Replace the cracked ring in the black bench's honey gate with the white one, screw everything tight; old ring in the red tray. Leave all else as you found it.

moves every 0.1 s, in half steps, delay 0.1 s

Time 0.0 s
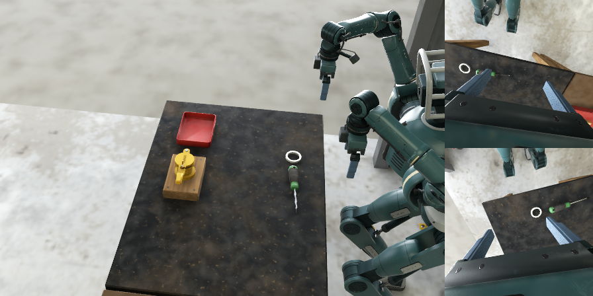C543 R593771619500600500488500401110e650733665 L599772527500600499488499401110e649740476

hold
R500496500 L500496500
R500482500e500482500 L500482500e500482500
R500464500e500464500 L500464500e500464500
R500452500e500454500 L500452500e500454500
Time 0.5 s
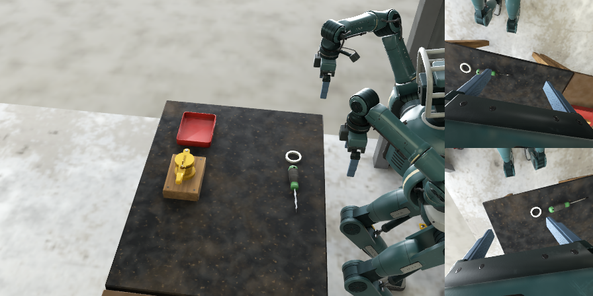C543 R593770619500600500488500401110e650732665 L599770527500600499488499401110e649739477

R500446500e500454498 L500446500e501452504
R500450500e500456498 L500450500e500454502
R500456500e500456500 L500456500e500456500
R500458500e500456500 L500458500e500456500
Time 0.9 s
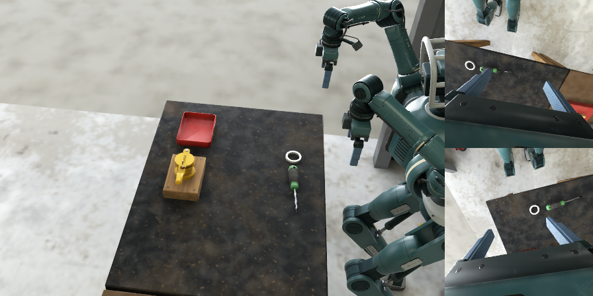C543 R593758619500600500488500401110e650722665 L599758527500600499488499401110e650729477

R500464500e500458502 L500462500e500460498
R500476500e499464504 L500476500e499468494
hold
hold
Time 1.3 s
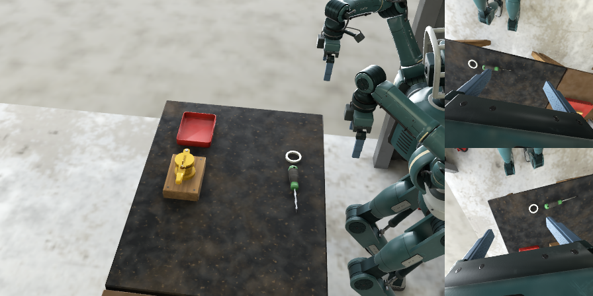C543 R593751619500600500488500401110e650714665 L599752527500600499488499401110e649721477

hold
hold
hold
B500500498
B501502492
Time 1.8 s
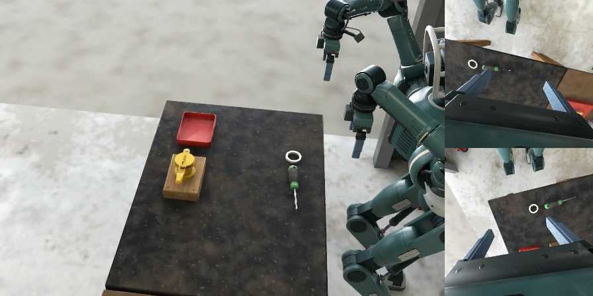C543 R593752619500600500488500401110e650713665 L599752527500600499488499401110e649720476

B502505482
B504508471
B505510461
B507512452
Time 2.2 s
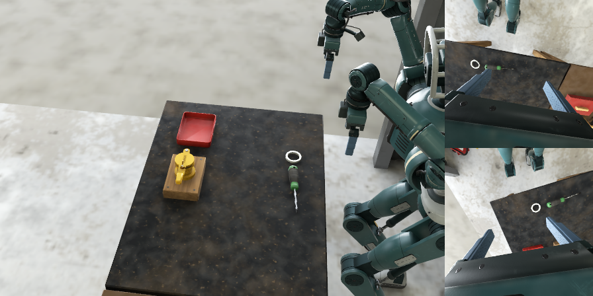C543 R594751622500600500482500402110e653713665 L595752530500600499482499402110e643720477

B508514443
B509516436
B509518430
B510519425
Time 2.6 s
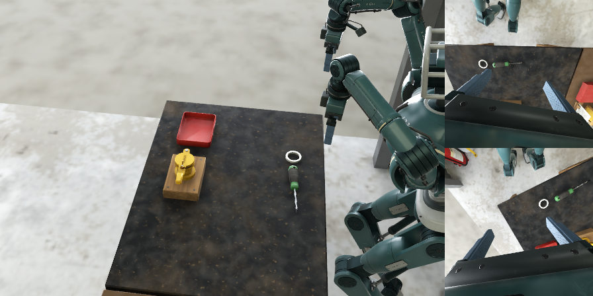C543 R598751633500600500466500406110e663713665 L583752542500600499465499406110e623720480

B511520422
B512520418
B512520417
B512520417
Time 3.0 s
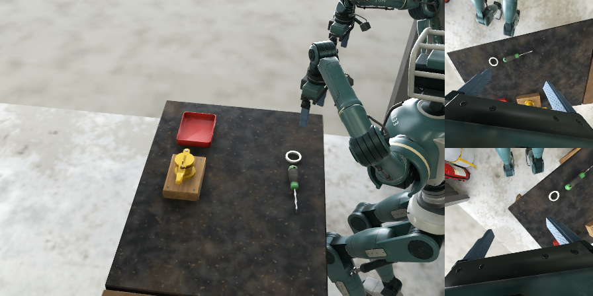C543 R607751645500600500445500417110e677713662 L571752560500600499445499417110e597720490

B511520420
B510520422
B510518427
B510517432
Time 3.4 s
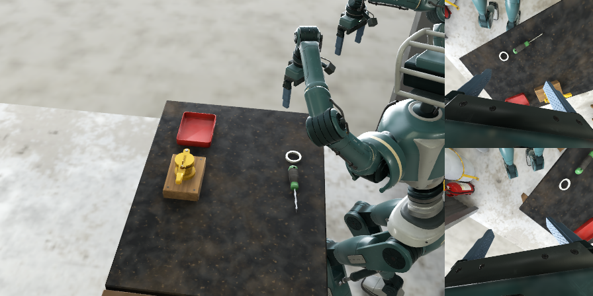C543 R617751654500600500429500430110e691713655 L564752578499600499429499430110e572720507

B508515440
B507514446
B506512454
B505509465
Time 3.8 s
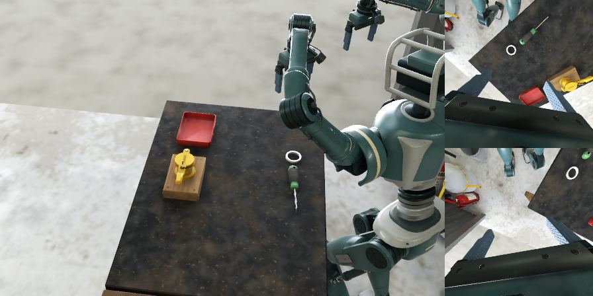C543 R628751660500600500416500446110e700713647 L561752597499600500416499446110e556720524

R500500500 B503506475
B502503485
hold
hold
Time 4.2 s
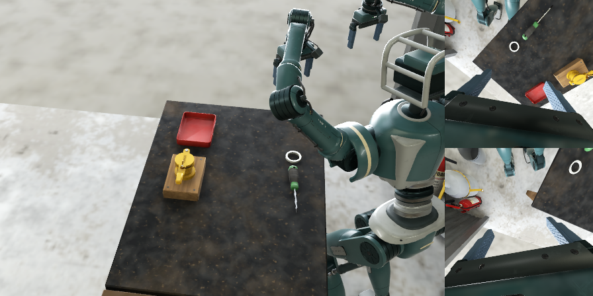C543 R632751662500600500413500451110e703713643 L561752603499600500413499451110e550720533

hold
hold
hold
L475514488500480500460
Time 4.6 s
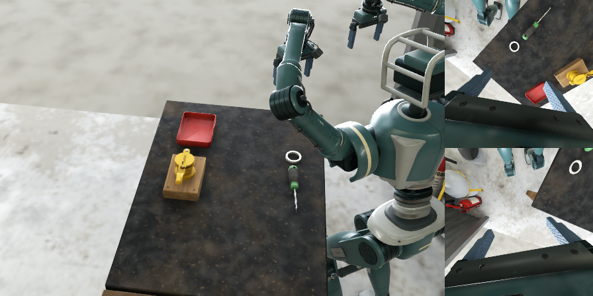C543 R632751662500600500413500451110e703713643 L561752603499600500413499451110e550720533

L449528474500458500460
L423542462500438500460
L406552454500424500467
L398556451500418498500
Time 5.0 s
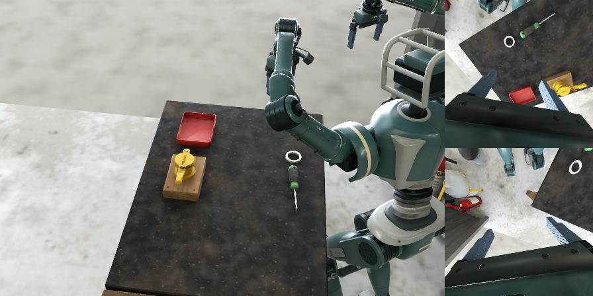C543 R632751662500600500413500451110e703713643 L549758597499600500434499425085e547725527

L396556449500416498500e487540448
L396556449500414500500e492536454
L398556451498416502500e498528461
L394558450498416500500e501522468
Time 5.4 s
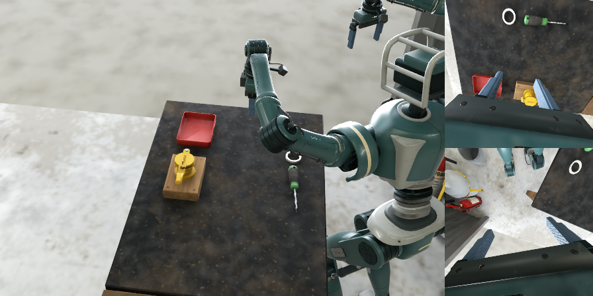C543 R632751662500600500413500451110e703713643 L531769588501600500482500402065e543734516

L394554448500416500500e500522474
L396554449500416502500
L396556449500414502500
L394556450500414502500
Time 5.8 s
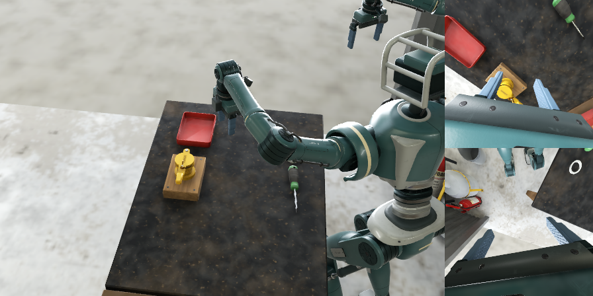C543 R632751662500600500413500451110e703713643 L506783575501600500549500413065e542740511

L392556450500414500500
L394554450500416500500
L398552451498420502500
L413544459498432502500
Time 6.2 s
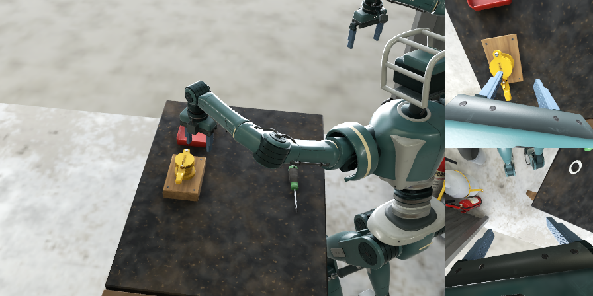C543 R632751662500600500413500451110e703713643 L485795564501600500591499458065e539745511

L434532470500448502500
L462516482500470502500
hold
L498498500500498502500
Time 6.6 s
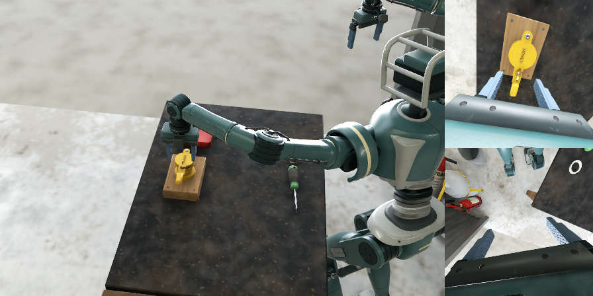C543 R632751662500600500413500451110e703713643 L473801558501600500599499489065e536747516

hold
hold
L498522500500502500461
L496542497
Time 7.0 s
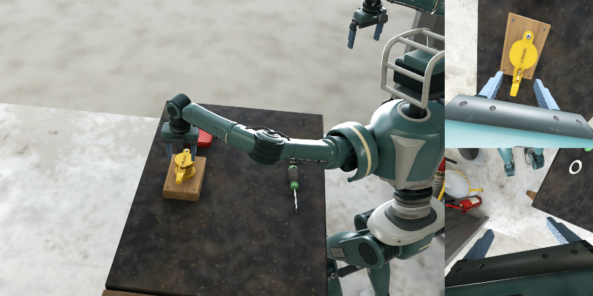C543 R632751662500600500413500451110e703713643 L473801559500600500599500489065e536747516

L496548497500502500500
L498538500500502500460
L500522500500500500460
L500508500500500500466
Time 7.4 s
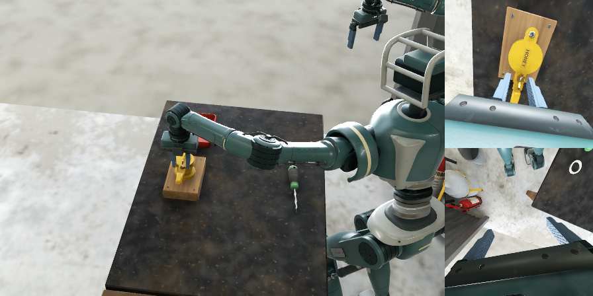C543 R632751662500600500413500451110e703713643 L473810558500600500599500488030e535751515

hold
hold
hold
hold
hold
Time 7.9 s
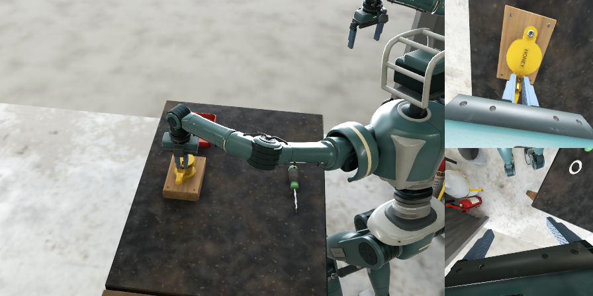C543 R632751662500600500413500451110e703713643 L473811558501600500599499488014e534752515

L494500501502474502500
L494500501502444502500
L494500501500414500500
L494500501500398500500
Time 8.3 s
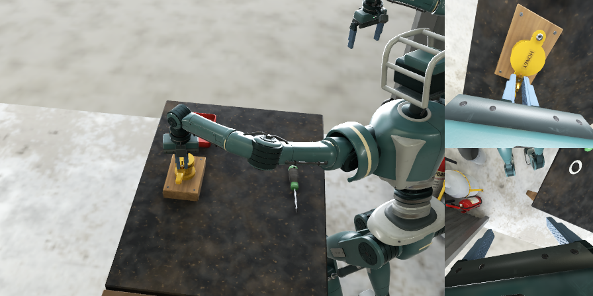C543 R632751662500600500413500451110e703713643 L474811558501600500599499514014e535751515

L494500501500390500500
L492500501500386500500
L492500501500388500500
L492500501500388502500
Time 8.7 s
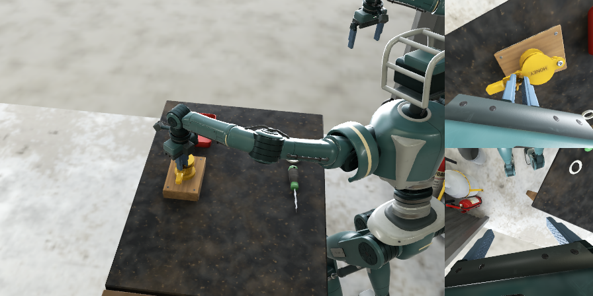C543 R632751662500600500413500451110e703713643 L474811558501600500568499573014e536747517

L492500501500386502500
L490500499500388502500
L490500499500406500500
L490500499500426502514
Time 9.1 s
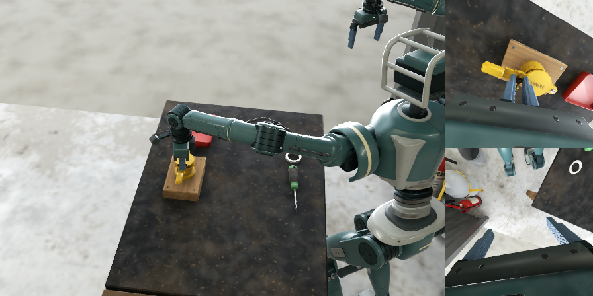C543 R632751662500600500413500451110e703713643 L474811558501600500486500599014e537742520

L490500499500458502500
L496500499
hold
hold
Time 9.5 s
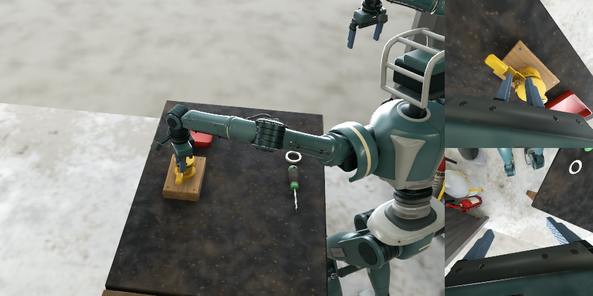C543 R632751662500600500413500451110e703713643 L473811558500600500461500592028e537740522

hold
hold
L500472498500494500500
L499448492500482500510
L497452477500450500500
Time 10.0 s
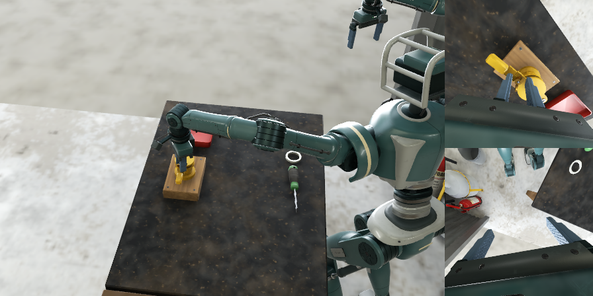C543 R632751662500600500413500451110e703713643 L473809558500600500460500592028e538739522

L495474463500416498500
L492490454500400498500
L492502454500400498500
L494524461500412498500
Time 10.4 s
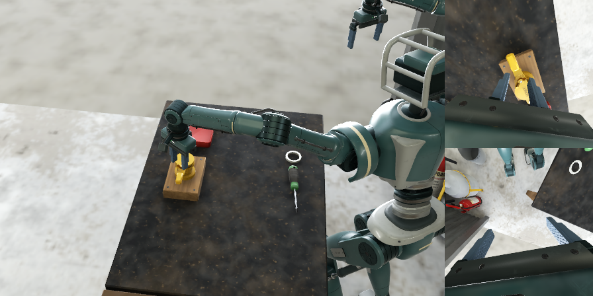C543 R632751662500600500413500451110e703713643 L472802551500600500420500560038e541735522

L495546467500428498500
L497554481498460500500
L499546494498486500462
L500526500500498500500
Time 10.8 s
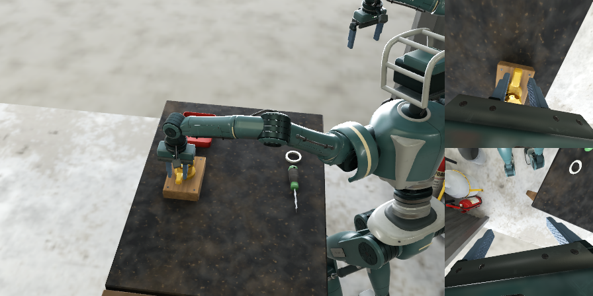C543 R632751662500600500413500451110e703713643 L471810544500600500401500513038e541735522

hold
hold
hold
hold
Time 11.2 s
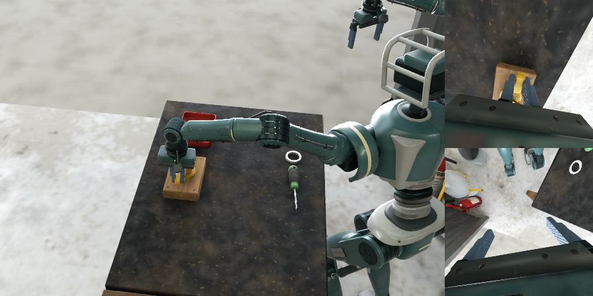C543 R632751662500600500413500451110e703713643 L471813544501600500401501512017e540736521

hold
hold
L479500505495514503500
L460500508489530504500
L441500518483546508500
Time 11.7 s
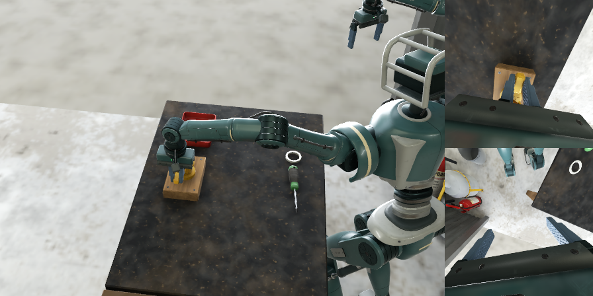C543 R632751662500600500413500451110e703713643 L469813545501600499402501519017e539737522

L431500526478556511500
L428498536478562515500
L431498544479564517500
L436498553481564519500
